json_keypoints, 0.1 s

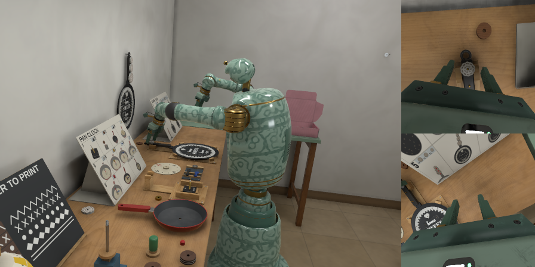R 504 -346 216, 34 -3 -94, -10 -99 0, 44. L 662 -26 54, 33 -3 -94, -8 -100 0, 62. Base. Camera -217 1545 631, 33 -90 -28, -93 -36 8
{"right": {"points": [462.9, -342.4, 328.7, 506.8, -314.2, 216.0, 500.3, -378.2, 215.8]}, "left": {"points": [622.3, -22.6, 167.2, 659.2, -66.7, 54.1, 665.7, 15.5, 54.2]}, "base": [0.0, 0.0, 0.000]}

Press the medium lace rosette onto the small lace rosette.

{"right": {"points": [463.1, -342.3, 328.6, 507.0, -314.2, 215.8, 500.4, -378.2, 215.6]}, "left": {"points": [622.0, -21.8, 174.0, 658.7, -65.9, 60.9, 665.2, 16.3, 61.0]}, "base": [0.1, -0.1, 0.000]}
